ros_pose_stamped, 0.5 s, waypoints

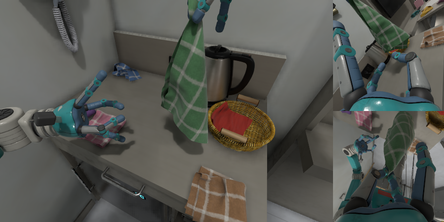R 450 35 486, -33 25 -91, -63 -77 1, 0, tips 0 -4 124, 76 0 122, 0 4 127, -75 0 122. L 396 182 293, 44 -90 -1, -90 -44 1, 24, tips 0 19 123, 96 0 109, 0 -19 123, -93 0 112. Base. Head 13 41. Camera 158 18 533, 73 16 -66, 22 -98 0
right_pose: {position: {x: 0.4498, y: 0.0349, z: 0.4859}, orientation: {x: -0.919, y: 0.330, z: 0.203, w: 0.065}}
right_gripper: {position: 0.0000}
right_thumb: {thumb_x: 0.0000, thumb_y: -0.0040, thumb_z: 0.1244}
right_index: {index_x: 0.0757, index_y: 0.0000, index_z: 0.1220}
right_middle: {middle_x: 0.0000, middle_y: 0.0038, middle_z: 0.1270}
right_ring: {ring_x: -0.0749, ring_y: 0.0000, ring_z: 0.1223}
left_pose: {position: {x: 0.3957, y: 0.1817, z: 0.2927}, orientation: {x: 0.604, y: -0.372, z: 0.598, w: 0.374}}
left_gripper: {position: 0.0243}
left_thumb: {thumb_x: 0.0000, thumb_y: 0.0190, thumb_z: 0.1232}
left_index: {index_x: 0.0963, index_y: 0.0000, index_z: 0.1086}
left_middle: {middle_x: 0.0000, middle_y: -0.0187, middle_z: 0.1229}
left_ring: {ring_x: -0.0928, ring_y: 0.0000, ring_z: 0.1116}
base: {forward: 0.0000, left: 0.0000, turn_left: 0.000}
head: {pan: 0.218, tilt: 0.721}

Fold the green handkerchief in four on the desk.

right_pose: {position: {x: 0.4445, y: 0.0364, z: 0.4891}, orientation: {x: -0.940, y: 0.317, z: 0.124, w: 0.017}}
right_thumb: {thumb_x: 0.0000, thumb_y: 0.0171, thumb_z: 0.1107}
right_index: {index_x: 0.0755, index_y: 0.0000, index_z: 0.1221}
right_middle: {middle_x: 0.0000, middle_y: -0.0299, middle_z: 0.1041}
right_ring: {ring_x: -0.0749, ring_y: 0.0000, ring_z: 0.1224}
left_pose: {position: {x: 0.3956, y: 0.1815, z: 0.2928}, orientation: {x: 0.604, y: -0.372, z: 0.598, w: 0.374}}
left_thumb: {thumb_x: 0.0000, thumb_y: 0.0195, thumb_z: 0.1232}
left_index: {index_x: 0.0963, index_y: 0.0000, index_z: 0.1087}
left_middle: {middle_x: 0.0000, middle_y: -0.0191, middle_z: 0.1231}
left_ring: {ring_x: -0.0960, ring_y: 0.0000, ring_z: 0.1088}
head: {pan: 0.221, tilt: 0.722}
